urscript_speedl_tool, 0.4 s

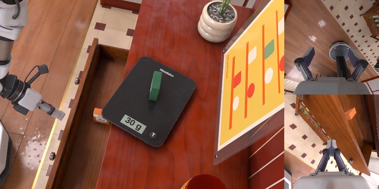R -167 940 453, 73 67 -14, 47 -64 -60, 0. L -334 606 1099, 0 100 0, 57 0 -82, 96. Camera 1658, 8 87 49, 100 -9 0

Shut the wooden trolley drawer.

speedl(in_tool([-0.003, -0.008, 0.011, 0.00, 0.00, 0.00]), a=5) # right
rq_move(255) # right
speedl(in_tool([0.000, 0.000, 0.000, 0.00, 0.00, 0.00]), a=5) # left
rq_move(0) # left
